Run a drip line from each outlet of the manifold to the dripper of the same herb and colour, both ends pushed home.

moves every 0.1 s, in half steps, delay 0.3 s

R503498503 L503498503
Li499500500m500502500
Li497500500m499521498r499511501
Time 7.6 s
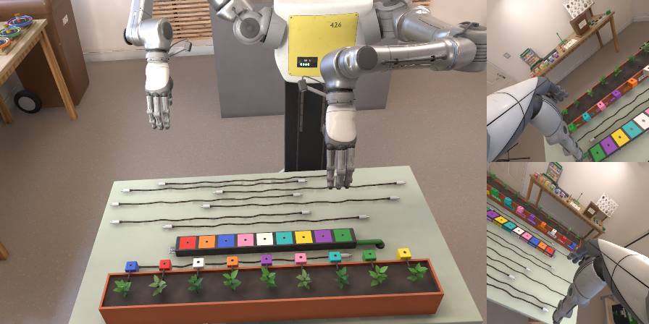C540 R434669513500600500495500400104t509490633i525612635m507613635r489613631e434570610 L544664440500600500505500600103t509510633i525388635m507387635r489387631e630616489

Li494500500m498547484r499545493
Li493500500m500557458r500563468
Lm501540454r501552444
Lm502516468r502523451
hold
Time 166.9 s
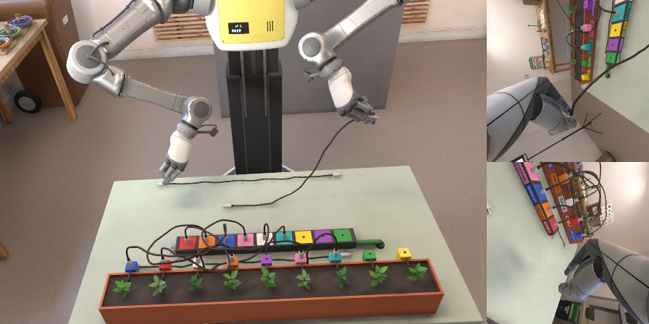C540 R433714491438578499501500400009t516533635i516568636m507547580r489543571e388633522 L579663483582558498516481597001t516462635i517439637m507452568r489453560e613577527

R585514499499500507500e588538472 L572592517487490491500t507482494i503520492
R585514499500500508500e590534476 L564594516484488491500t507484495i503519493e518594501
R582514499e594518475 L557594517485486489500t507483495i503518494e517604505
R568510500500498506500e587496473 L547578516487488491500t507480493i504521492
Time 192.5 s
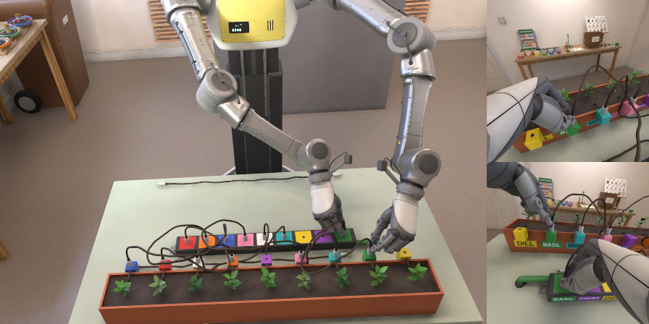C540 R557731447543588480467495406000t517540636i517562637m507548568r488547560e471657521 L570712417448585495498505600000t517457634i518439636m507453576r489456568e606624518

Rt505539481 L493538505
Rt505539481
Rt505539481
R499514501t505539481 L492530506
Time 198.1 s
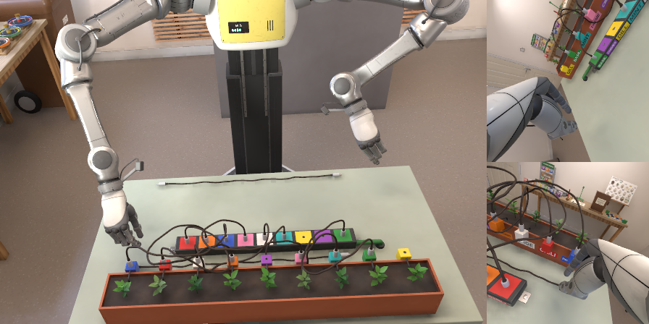C540 R412720433527596500500500400005t516535635i517566636m507547581r489543572e378620527 L588705494551586500499500600008t516467634i517432636m507452580r489456571e630607537

R496514502 L500514503
R500502503499500501500
hold
L500500503
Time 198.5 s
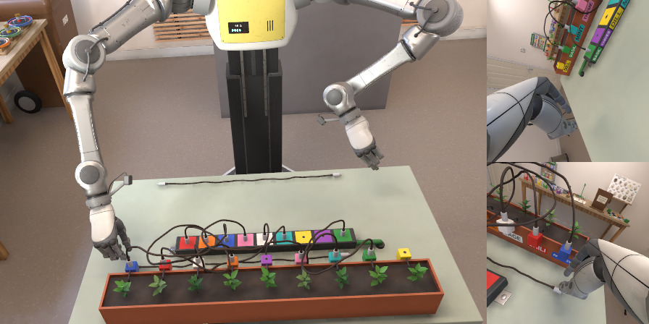C540 R407726430526597501501501400005t516535635i517566636m507547581r489543572e381625525 L588711494558582501498500600008t516467634i517432636m507452580r489456571e626613532

hold
hold
R503498503
hold
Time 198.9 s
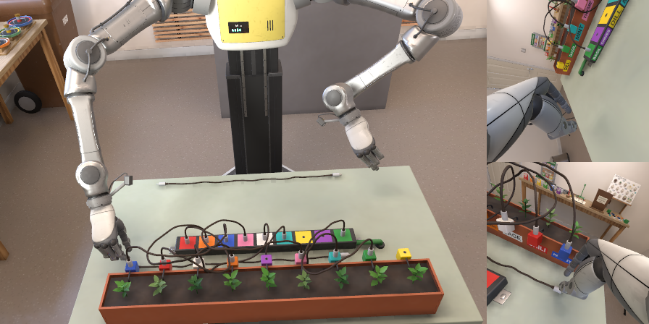C540 R407726430526597500501500400005t516535635i517566636m507547581r489543572e381625525 L588711495558582501498500600008t516467634i517432636m507452580r489456571e626613532

hold
hold
R501532501500498500500
R503562503500496500500
R504566504
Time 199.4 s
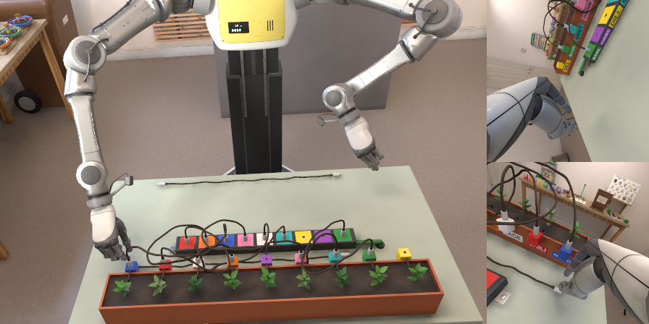C540 R408726430526597500501500400005t516535635i517566636m507547581r489543572e381625525 L588711495558582501498500600008t516467634i517432636m507452580r489456571e626613532

R501544501
R500532503
R500526506
R502520504
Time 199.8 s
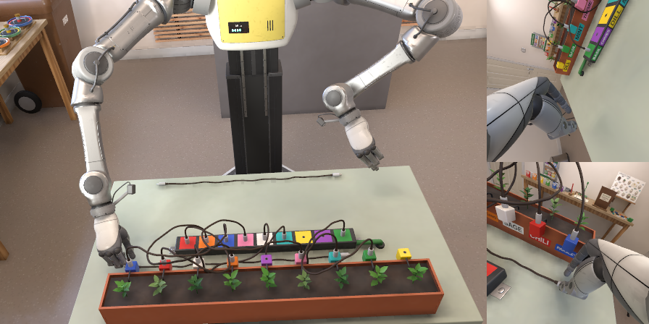C540 R408736429526597501503501400005t516535635i517566636m507547581r489543572e386637525 L588711494558582501498500600008t516467634i517432636m507452580r489456571e626613532

R501510501
hold
hold
Rt501505500i501496500
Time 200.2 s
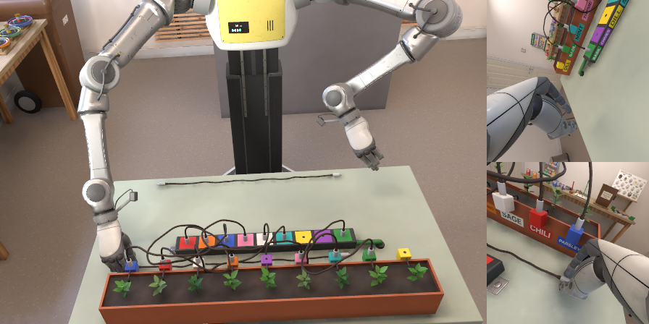C540 R408741429526597501503500400006t516534635i517566636m507547581r489543572e388641525 L588711495558582501498500600008t516467634i517432636m507452580r489456571e626613532

Rt501506500i501495500
Rt501507500i500494500
Rt501508499i500494500
Rt501506498i500497499
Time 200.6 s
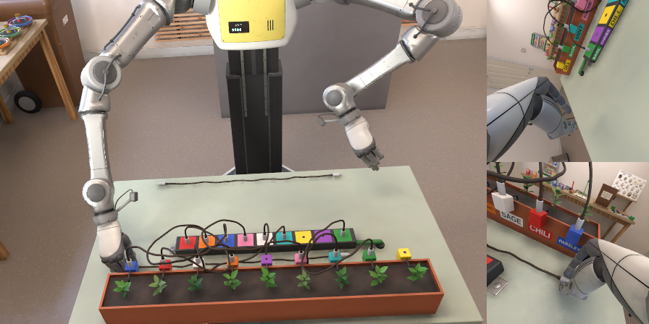C540 R408740429526597501503501400004t516535635i517564636m507547581r489543572e389641525 L588711495558582501498500600008t516467634i517432636m507452580r489456571e626613532

Rt501510497i501493497m500500498r500500498
Rt502515495i502490495m500500496r500500497
Rt502516495i502489496r500500497
Rt502516495m500500497r500500497
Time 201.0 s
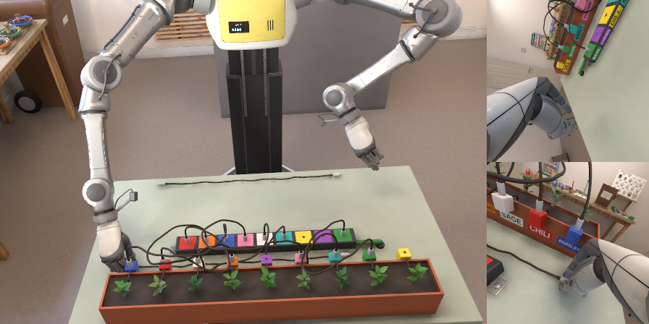C540 R408740429525597501503501400002t516536635i517561636m507547581r489543572e389641525 L588711495558582501498500600008t516467634i517432636m507452580r489456571e626613532

Rt502515496m500500497r500500497
Rt501515495m500500497r500500497
Rt501515495m500500497r500500497
Rt501515495m500500497r500501497
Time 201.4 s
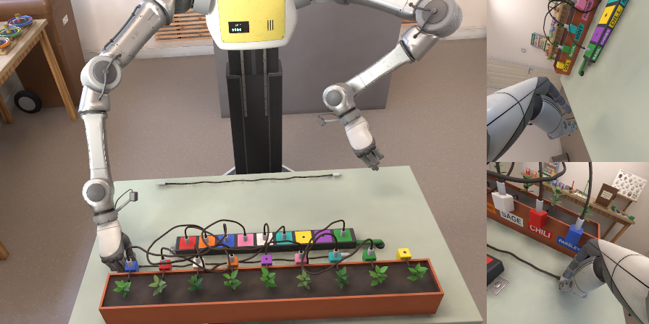C540 R408741430525597501503501400000t516537635i518560635m507547576r489544567e389641525 L588711495558582501498500600008t516467634i517432636m507452580r489456571e626613532

R494506503t501515495m500500497r500501497
R483506504t501515495m500500497r500501497
R470506503499502504500t501515496m500500497
R463504504499502513500t501514496m500501497r500501498
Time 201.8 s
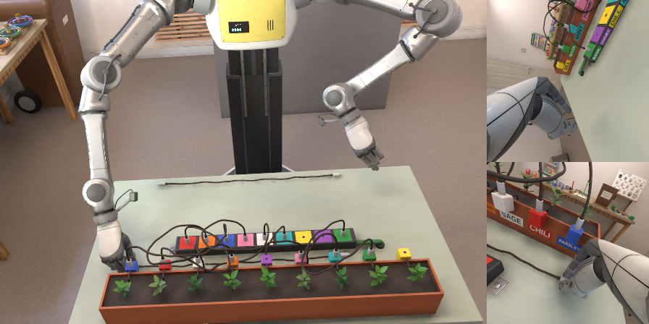C540 R408741429525597501503501400001t516537635i518560635m507547572r489544563e389641525 L588711495558582501498500600008t516467634i517432636m507452580r489456571e626613532

R464504507498502523500t501513497r500502499
R473506508499502531500t501513496
R481506509500502535500t501513496
R485506511500500538500t501513496
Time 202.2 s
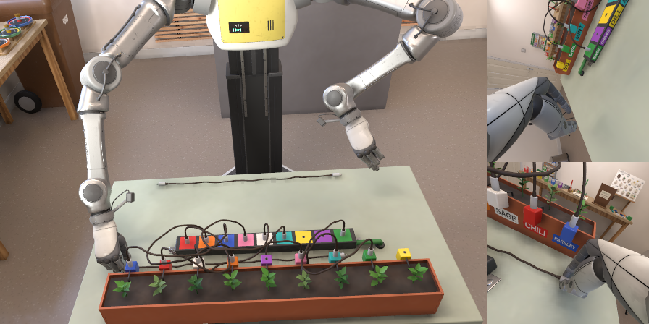C540 R403741429520598501502500400000t516538634i518561636m507548569r489545561e388639525 L588711495558582501498500600008t516467634i517432636m507452580r489456571e626613532

R485508511500500538500t501513496
R485508511500500538500t501513496 L499498501
R482510511500500538500t501513496
R481512509502500540500t501513496e537496477
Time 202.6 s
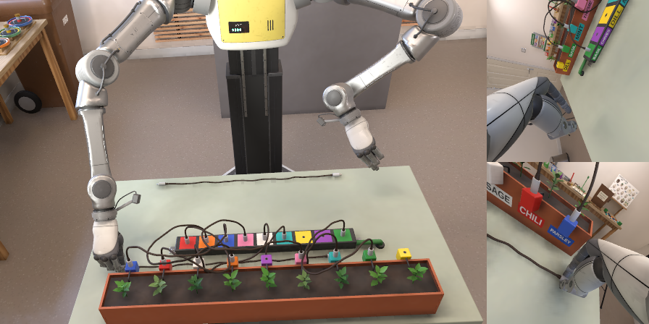C540 R398741430496600500501500400000t516538635i518561636m507548568r489547560e389632521 L588711495558582501498500600008t516467634i517432636m507452580r489456571e626613532

R482512511500500541500t501513496e536504481
R481514512500500541500t501513496e533518484
R481514512502500540500t500512496i502488495e532526489
R478516512502500540500t500512496e531534493
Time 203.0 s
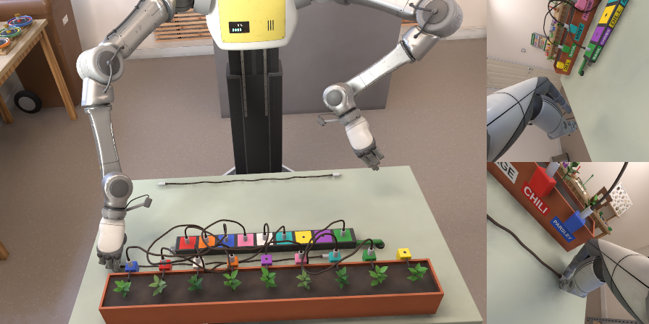C540 R395740431471596499501499400000t516538635i518561636m507548568r489547560e395629517 L588711495558582501498500600008t516467634i517432636m507452580r489456571e626613532

R482516511500500538500t500512496e531542496
R482516511500500538500t500512496i502488496e530552500
R483516509502500534500t500512496e529550504
R483514509501502528500t500513496e526546505
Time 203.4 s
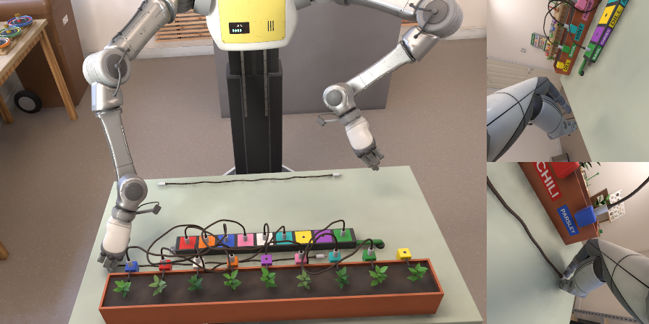C540 R391741432446584498502499400000t517538634i518561635m507548568r489547560e400633515 L588711495558582501498500600008t516467634i517432636m507452580r489456571e626613532

R492512509501502517500t500513496e517536505
R498512509500500508500t500513497e509528505
R502510507t500507498i501494498e506520505
Rt500499500i500499500
